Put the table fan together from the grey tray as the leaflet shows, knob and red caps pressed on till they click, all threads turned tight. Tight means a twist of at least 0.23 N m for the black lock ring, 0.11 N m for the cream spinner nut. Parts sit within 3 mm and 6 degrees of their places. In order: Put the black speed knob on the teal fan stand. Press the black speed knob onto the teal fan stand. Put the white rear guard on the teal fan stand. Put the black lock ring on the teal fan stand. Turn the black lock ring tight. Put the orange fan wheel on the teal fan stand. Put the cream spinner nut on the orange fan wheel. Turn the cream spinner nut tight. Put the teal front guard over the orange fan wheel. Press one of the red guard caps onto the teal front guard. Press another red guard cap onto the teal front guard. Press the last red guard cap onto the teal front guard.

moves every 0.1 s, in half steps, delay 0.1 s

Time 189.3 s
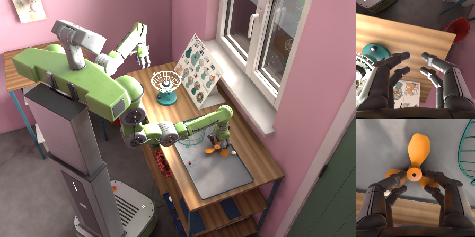C548 R556865534500600501442500582040t518472647i518528647m482527646r482472647e484808505 L443831667500600500449500586023t518519646i518480647m482480646r482519646e401779602

Rt500505500i500495500m500496500r500505500
Rt500505500i500495500m500496500r500505500
Rt500505500i500495500m500496500r500505500
Rt500505500i500495500m500496500r500505500
Rt500499500i500499500m500496500r500505500
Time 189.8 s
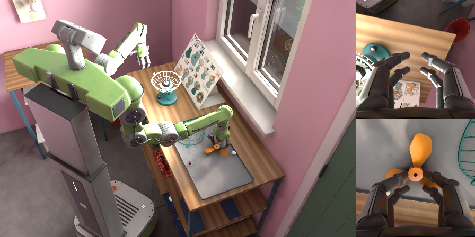C548 R556865534500600501442500582027t518479647i518522647m482522646r482480647e484808505 L443831667500600500449500586023t518519646i518480647m482480646r482519646e402779602

Rt500499499m500496500r500505500
Rm500496500r500505500
Rm500496500r500505500
Rm500496500r500505500
Rt500499500m500496500r500505500
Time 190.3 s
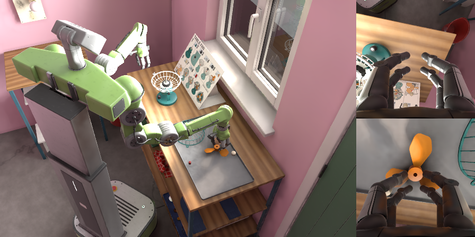C548 R556865534500600501442499582029t518477646i518522647m482516646r482487647e484808505 L443831667500600500449500586023t518519646i518480647m482480646r482519646e402779602

Rm500496500r500505500
Rm500496500r500505500
Rm500496500r500505499
Rm500496500r500505499
Rm500496500r500504500
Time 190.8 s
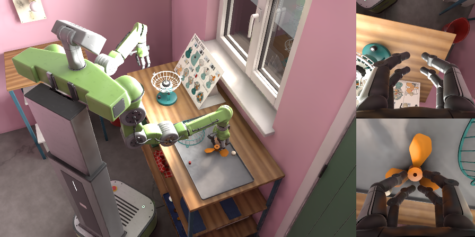C548 R556865534500600501442500582030t518476646i518522647m482510646r482494646e484808505 L443831667500600500449500586023t518519646i518480647m482480646r482519646e402779602

Rm500496500
Rm500495500
Ri500497499m500498499r500502499
Rt500513496i500479492m500482490r500519490
Rt500525489i500463481m500467477r500534476
Rt500533483i500456472m500458467r500542465
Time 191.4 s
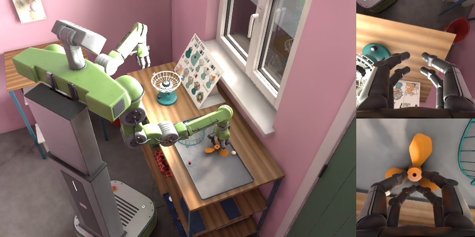C548 R556865534500600501442500582024t518478646i518518646m482507646r482496646e484808505 L443831667500600500449500586023t518519646i518480647m482480646r482519646e402779602

Ri500458473m500459468
Rr500541467
Rm500460469
Rt500531485
R497496501
R497480501
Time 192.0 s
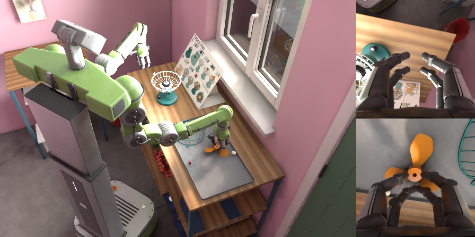C548 R556865534500600501442500582023t518479645i518518646m482506645r482497646e484807505 L443831667500600500449500586023t518519646i518480647m482480646r482519646e402779602

R497460505
R484444528497492501500
R470438555497484501500
R457436577500480500500
R451438590500476500500
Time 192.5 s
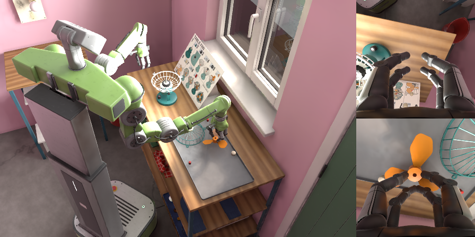C548 R552853542500600500436501577023t518479645i518518646m482506645r482497646e484803508 L443830667500600500449500586023t518519646i518480647m482480646r482519646e402779602

R449438596499476502500
R449440596501476503500
R449440593502474501500
R449438593502474501500
R450438594502476501500
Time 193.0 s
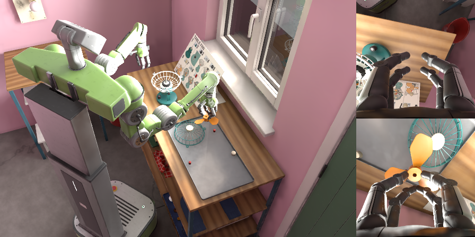C548 R537835572500600500418500558023t518479645i518518646m482506645r482497646e482792521 L443831667500600500449500586023t518519646i518480647m482480646r482519646e402779602

R450438594500476500500
R449440593500476500500
R447440595502474501500
R445446595502474501500
R440456595502476501500e490452564
